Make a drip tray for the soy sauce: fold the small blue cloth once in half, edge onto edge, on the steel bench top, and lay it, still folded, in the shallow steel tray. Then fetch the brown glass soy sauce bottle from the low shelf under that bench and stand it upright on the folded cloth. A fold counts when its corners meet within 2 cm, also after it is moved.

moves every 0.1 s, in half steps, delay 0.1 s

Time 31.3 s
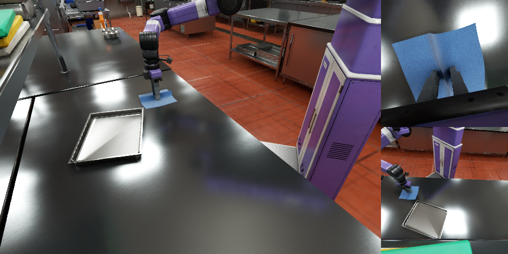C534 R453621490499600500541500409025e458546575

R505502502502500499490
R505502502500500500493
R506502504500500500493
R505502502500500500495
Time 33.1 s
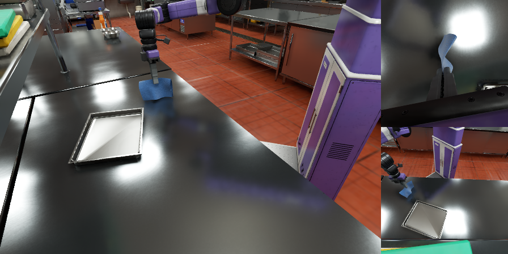C534 R453603493505599489541488409002e461540585

R480536545490500495500
R480536545490500497500
R483532542493500498500
R485530537
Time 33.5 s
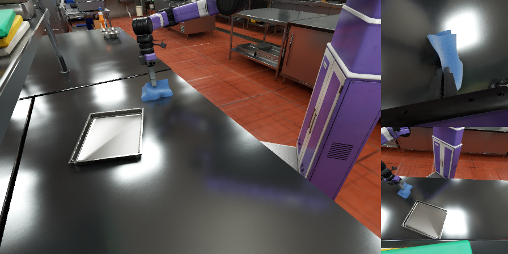C534 R448611503508598482540480411002e468547597

R486528532499500498500
R484528533
R487528534
R488526532501500502525
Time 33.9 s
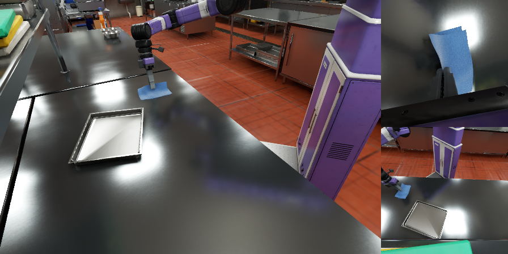C534 R445617510509598481540479411002e471549601

R492516520
R498504507
hold
hold
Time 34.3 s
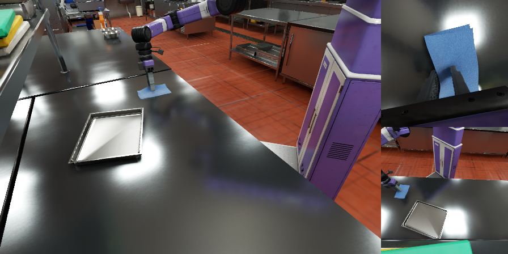C534 R444620513508598481540480411027e473551603

hold
R500500500500500500488
R500502500500500500473
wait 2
R502498499
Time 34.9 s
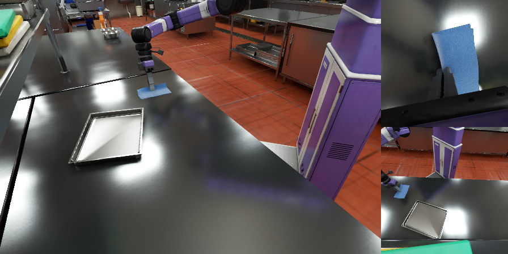C534 R444621513508598482540480411002e473551603

Re504510501
R502498499e508524499
Re511536496
R500498500500500500500e513540493
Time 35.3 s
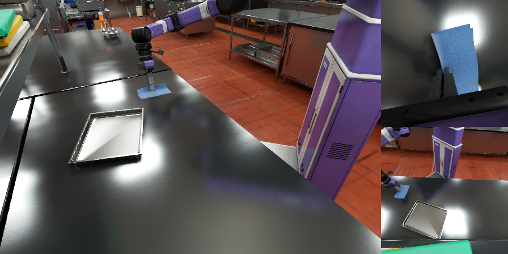C534 R444621513508598481540479411002e474553603

R502488499503500501500e507528491
R503464497508500504500e489494487
R504444494512500504500
R500434489515500505500
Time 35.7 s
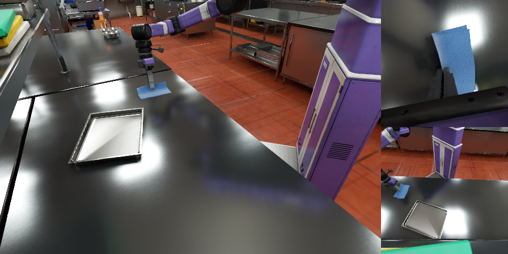C534 R444614512506599486541485410002e473555600

R498430482513500506500
R494426470513500506500
R491428457513502506500
R489436438510502505500
